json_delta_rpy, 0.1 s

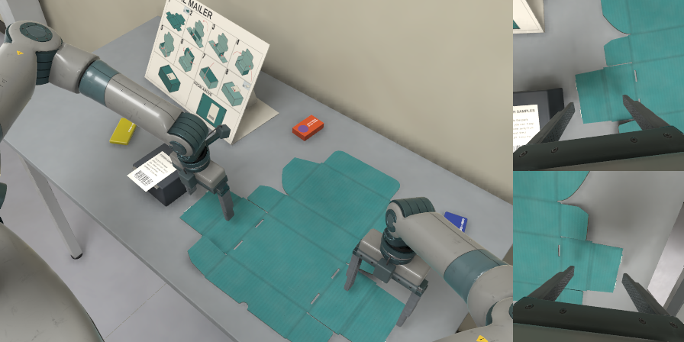R 604 -220 53, -14 0 -99, 3 -100 -1, 115. L 566 228 53, 14 0 -99, 2 -100 1, 115. Base. Camera 70 -372 1038, 49 44 -75, 66 -75 -1

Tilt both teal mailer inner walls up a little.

{"right": {"position": {"x": 0.8, "y": 0.1, "z": -9.4}}, "left": {"position": {"x": 0.0, "y": 0.4, "z": -9.1}, "rotation": {"roll": 0.0, "pitch": 0.1, "yaw": 0.1}}}
